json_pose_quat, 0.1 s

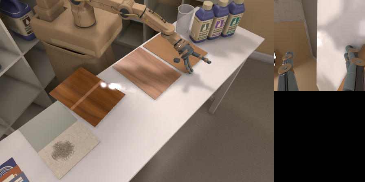R 670 18 923, 83 -19 -53, -52 11 -85, 106, tips 0 -64 122, 10 62 123, -10 61 124. Camera 669 -721 1650, -24 54 -81, 91 41 0
{"arm": {"position": [0.670, 0.018, 0.923], "rotation": [0.303, -0.548, 0.680, -0.380], "gripper": 0.106, "thumb": [0.000, -0.064, 0.122], "index": [0.010, 0.062, 0.123], "middle": [-0.010, 0.061, 0.124]}}

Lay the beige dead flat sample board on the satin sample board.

{"arm": {"position": [0.667, 0.021, 0.923], "rotation": [0.300, -0.542, 0.686, -0.381], "index": [0.010, 0.063, 0.122], "middle": [-0.010, 0.063, 0.123]}}
